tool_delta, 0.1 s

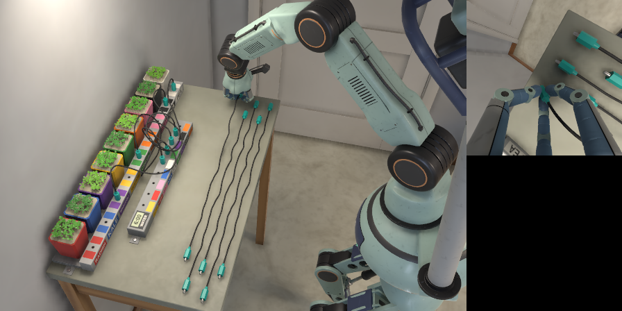R 22 1028 1186, 9 93 35, -22 36 -91, 7, tips 0 -13 144, 10 5 144, -9 4 144. Base. Camera 1909, 0 74 67, 100 0 0

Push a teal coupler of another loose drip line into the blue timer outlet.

R499503484500500500529t500529479i462480462m536481464 B500500500
